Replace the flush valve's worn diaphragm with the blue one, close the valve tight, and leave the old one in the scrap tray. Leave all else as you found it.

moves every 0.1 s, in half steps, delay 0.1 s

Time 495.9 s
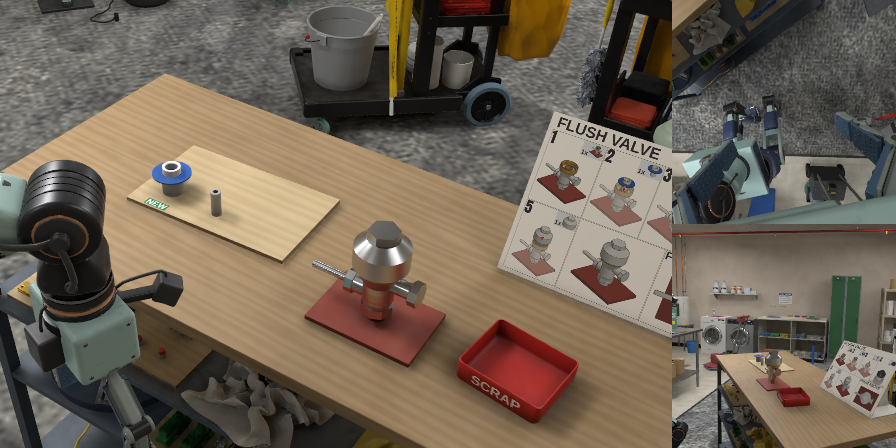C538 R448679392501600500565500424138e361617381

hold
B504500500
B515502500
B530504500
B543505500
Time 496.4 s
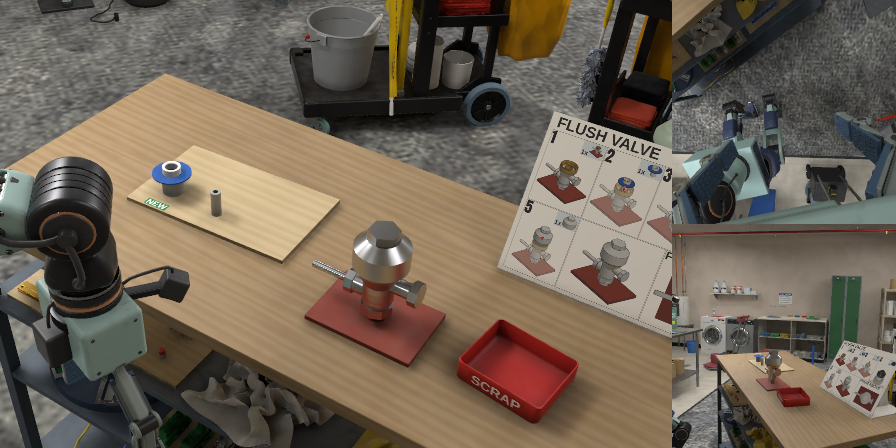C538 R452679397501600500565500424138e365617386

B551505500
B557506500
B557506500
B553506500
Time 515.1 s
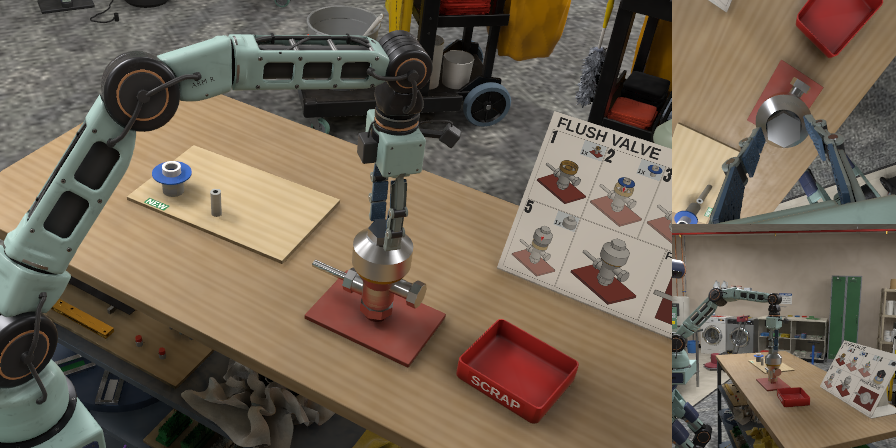C538 R528704513500600500507500400064e444635487

R500498500500606500500
R500500500500604500500
R500500500498604499500
R500500500498604499500
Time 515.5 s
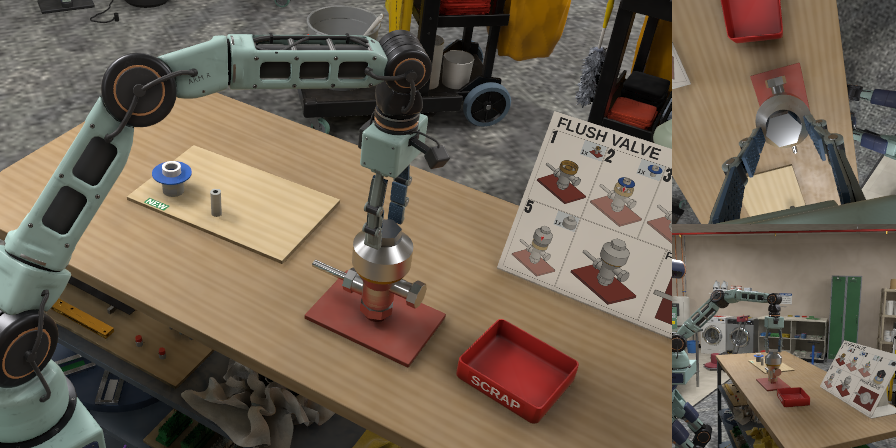C538 R528704513500600500433500426064e443638492

R500500500500606500500
R500500500500604500500
R500500500500604500500e497514523
R500500500501606498500
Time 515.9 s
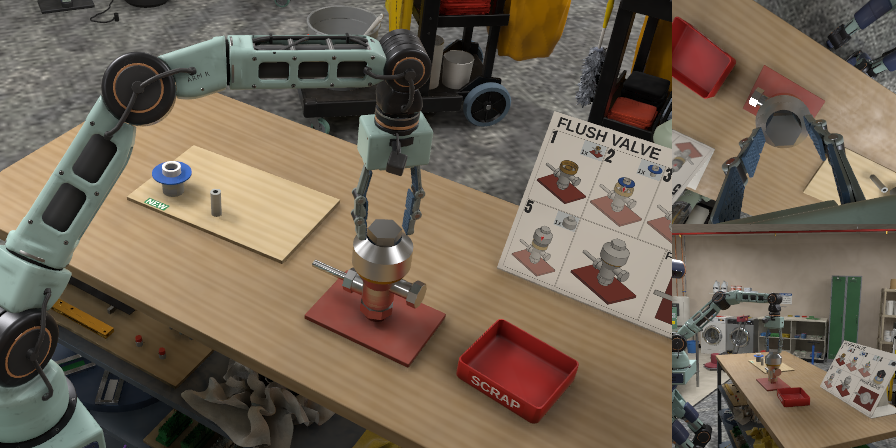C538 R528704513500600500400500498064e442640496

R500500500501602498500
R500500500500576500500
R500500500500534500500
hold
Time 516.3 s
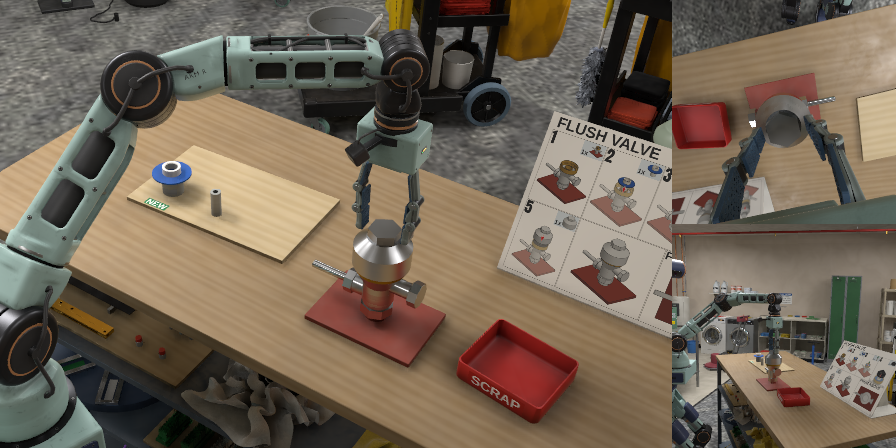C538 R528704513500600500413500550064e441642499

hold
R502500501500498500470
hold
R500500500
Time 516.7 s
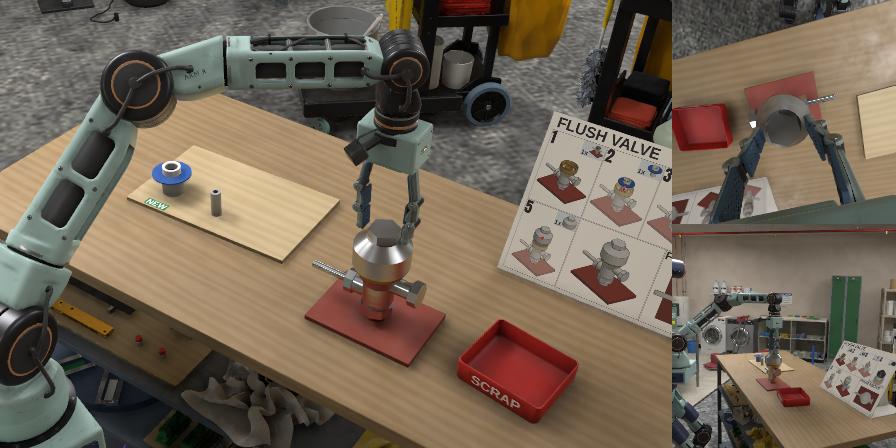C538 R528704513500600500413500550056e442642499

hold
hold
hold
hold
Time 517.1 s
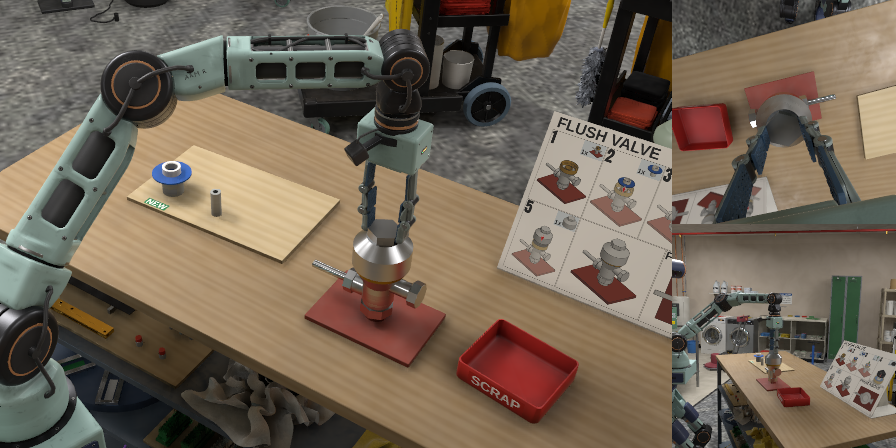C538 R528704513500600500413500549046e442642499

R500500500499472502500
R498500499499430502500
R498500499499404502500e502492488
R500500500499398502500
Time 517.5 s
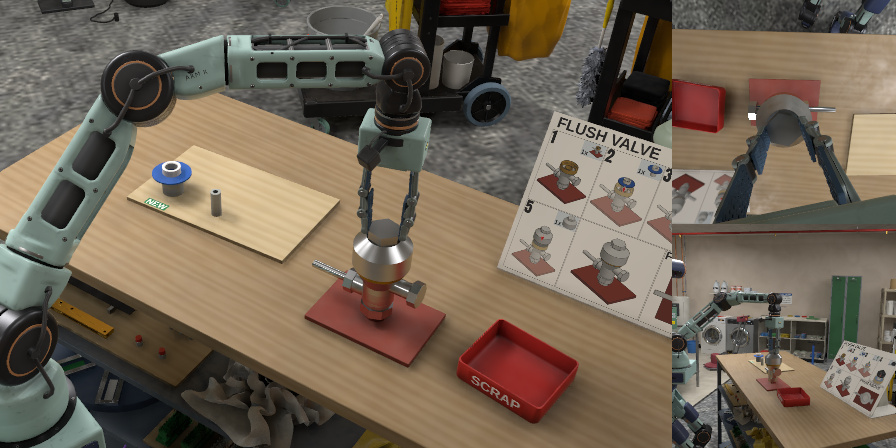C538 R528704513500600500400500506046e442640497

R500500500499396502500
R500500500499394502500
R500500500499394502500
R500502500499394502500
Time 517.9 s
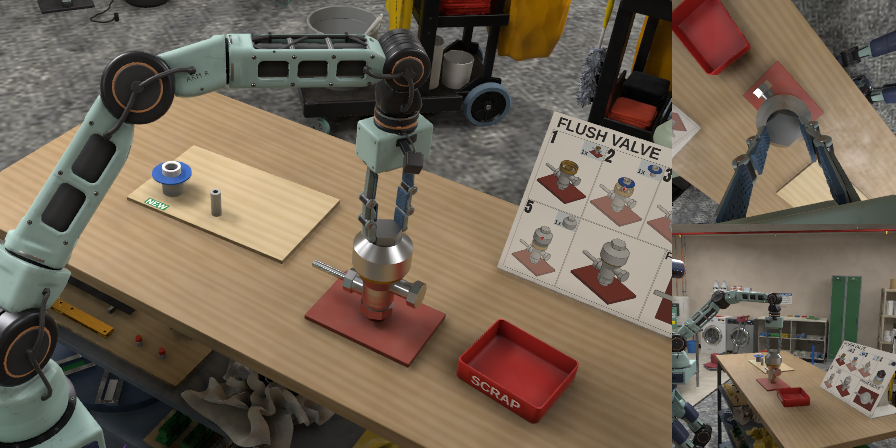C538 R528703513500600500426500432046e443637492

R500502500499396502500
R501502498499394502500e507496486
R500502500499394502500
R500502500499398502500
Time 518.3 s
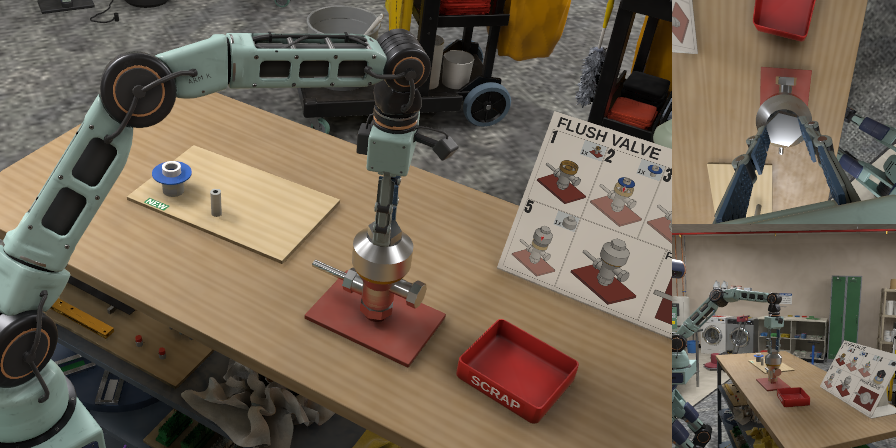C538 R528703513501600500498500400046e443635488

R500502500499396502500
R502502501499396502500
R502502501499396502500
R502502501499394502500
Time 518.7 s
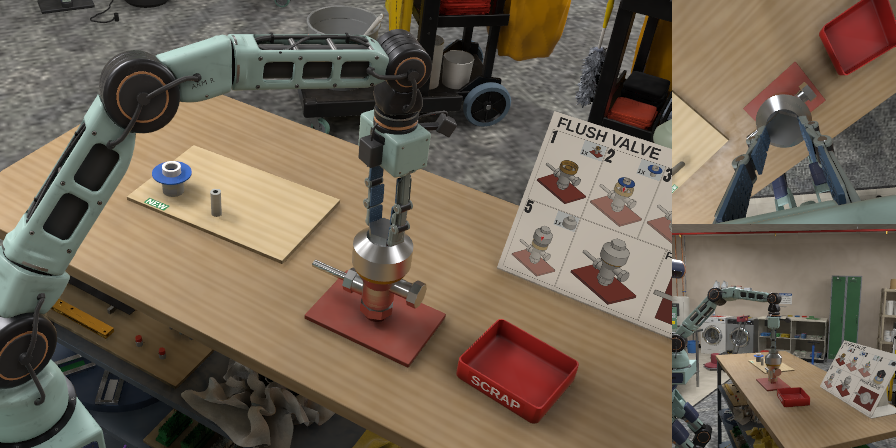C538 R528703513501600501570500429046e445634484

R500502500499394502500e507500490
R500504500499396502500
R499504502499396502500
R499504502499394502500
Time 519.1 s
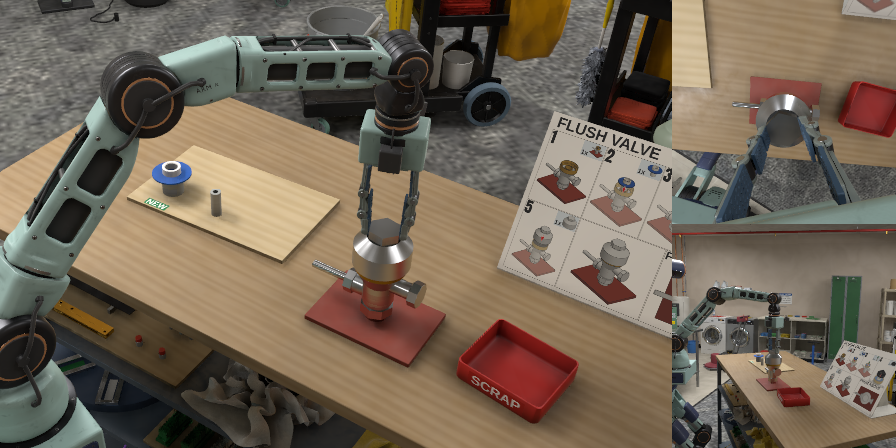C538 R528703513500600501599500512046e447633481

R499504502499396502500
R499504502500396500500
R499504502500396500500
R499504502500394500500
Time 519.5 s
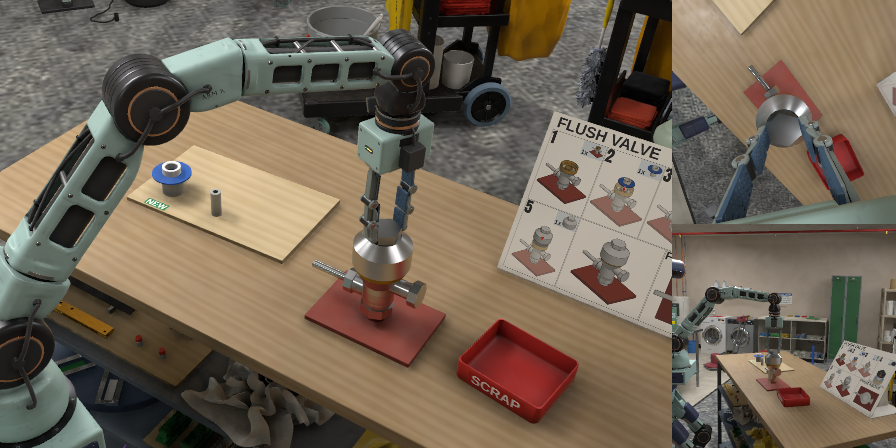C538 R528703513500600500568500574046e448632477

R499504502500396500500e505498491
R497504501500396500500
R497504501500424500500
R497504501499466502500
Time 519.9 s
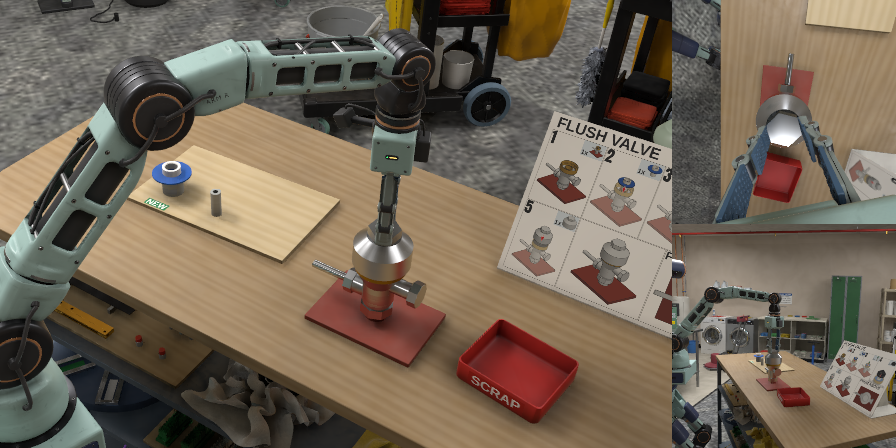C538 R528703513500600500503500600046e450632474

hold
hold
R498504499499500502518
hold
hold
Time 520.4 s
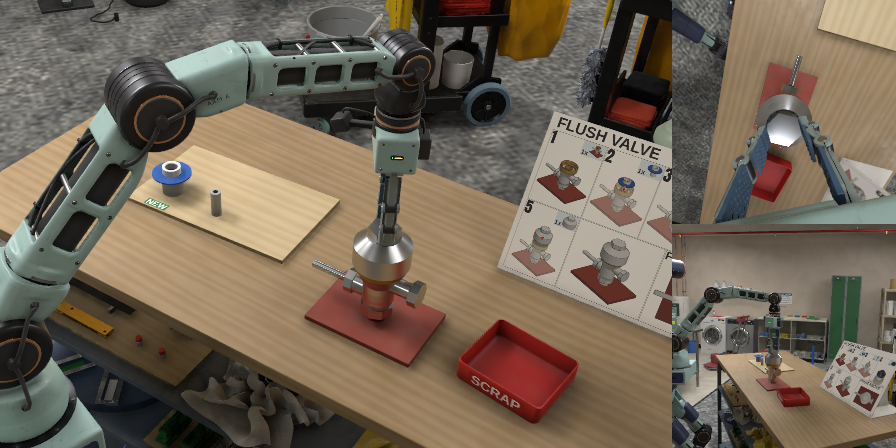C538 R528703513500600500499500600055e450632474

hold
R499500502500510500500
R499500502500550500500
R500500500500588500500
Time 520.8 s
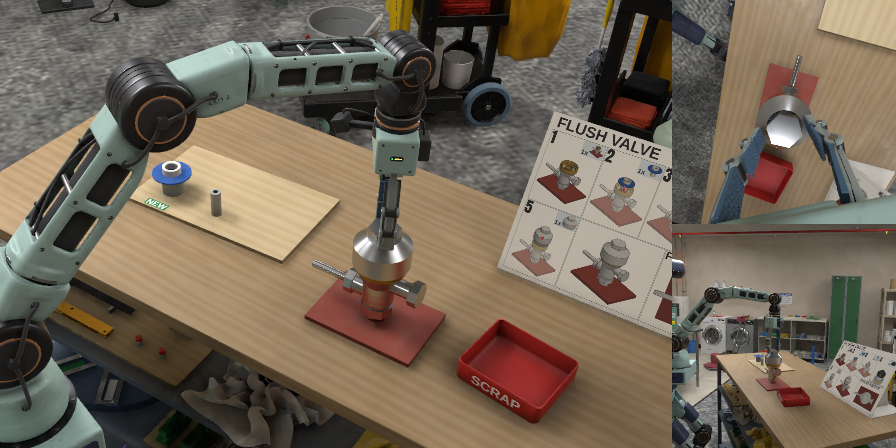C538 R528703513500600500507500600064e450632475

R501500498500604500500
R500500500498604499500
R500500500498604499500
R500500500500606500500
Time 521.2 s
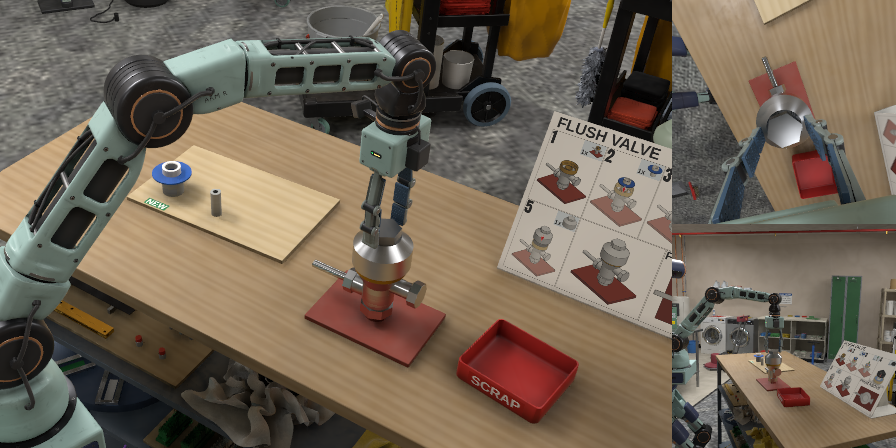C538 R528703513500600500582500558064e448632478

R501500498500604500500e491504522
R500500500498604499500
R499500502498604499500
R501500498500606500500
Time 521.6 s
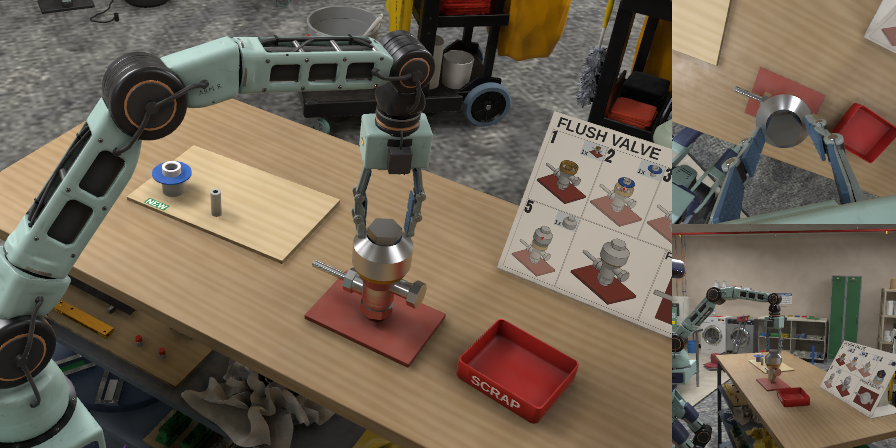C538 R528703513500600500600500491064e446633482

R500500500500606500500
R499500502500602500500
R500498500498604499500
R501498498500606500500
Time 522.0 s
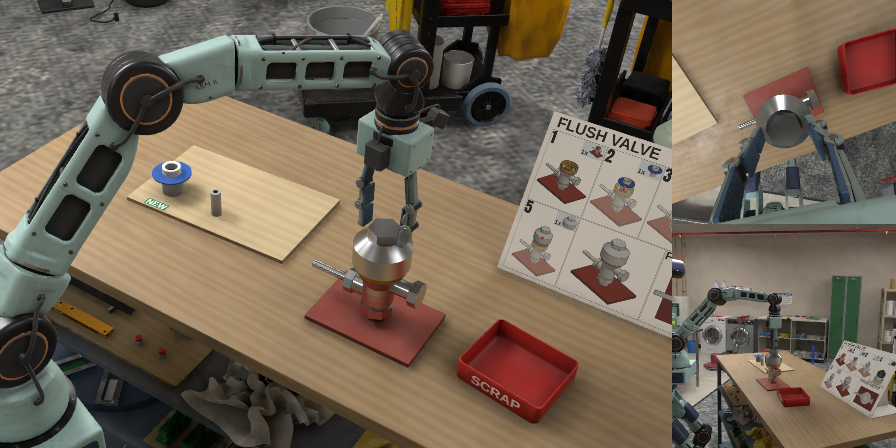C538 R528703513500600500563500422064e445634485

R502500501500604500500
R500502500500604500500e494512524
R499500502500606500500
R499500502500604500500
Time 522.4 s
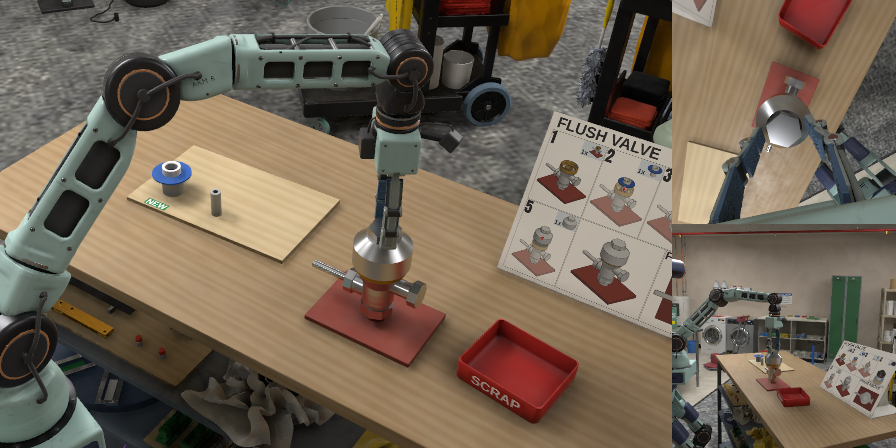C538 R528703513500600500487500401064e444636490

R501500498498604499500
R501500498498606499500
R499500502500604500500
R500500500501604498500
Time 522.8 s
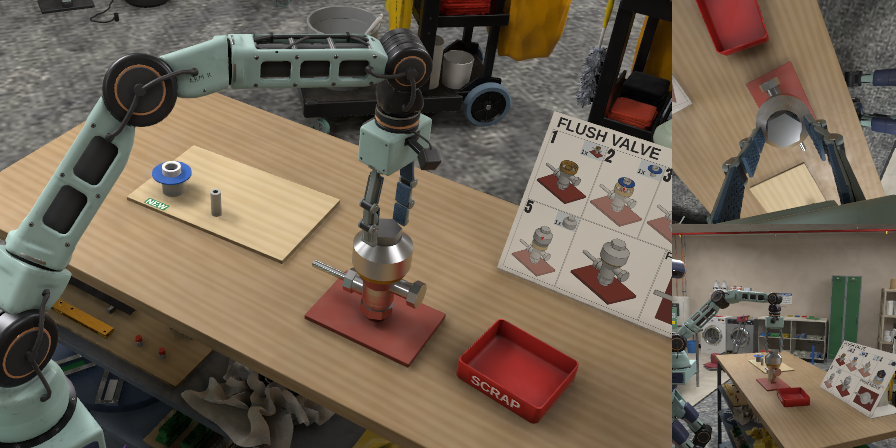C538 R528703513500600500419500441064e443639493

R500500500501602498500e495512522
R500500500500604500500
R501500503500604500500
R500500500500594500500
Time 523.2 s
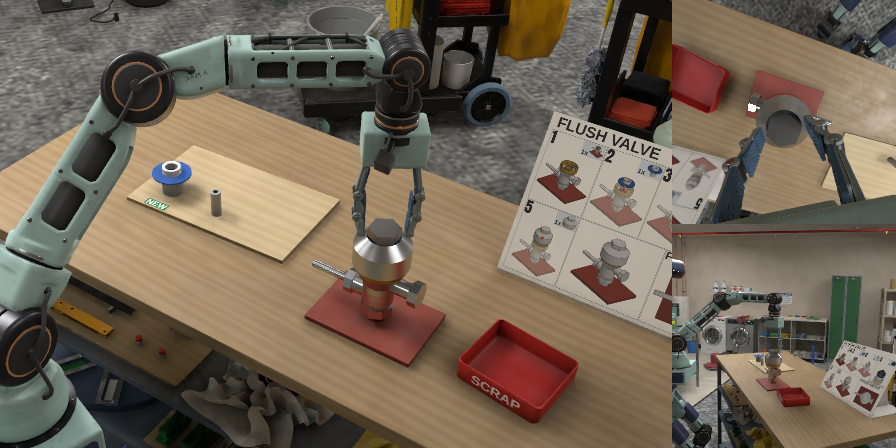C538 R528703513500600500404500527064e442642498

R500500500500556500500
R500500500
hold
hold
